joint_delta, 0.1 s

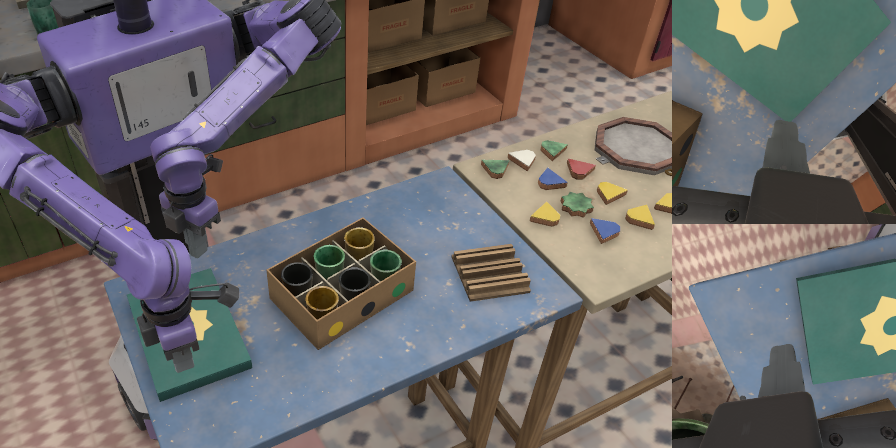R joints 122 23 36 69 112 82 -78, 617 -232 117, 0 1 -100, -98 20 0, 0. L joints 119 -1 67 92 -37 -81 33, 402 -94 110, 1 0 -100, -95 -32 -1, 0. Torso joints 741. Base. Camera 1286 -414 1010, -60 42 -68, 59 81 -1

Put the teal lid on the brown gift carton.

R500501500501500500500500 L478468526500476494423500 B500500500
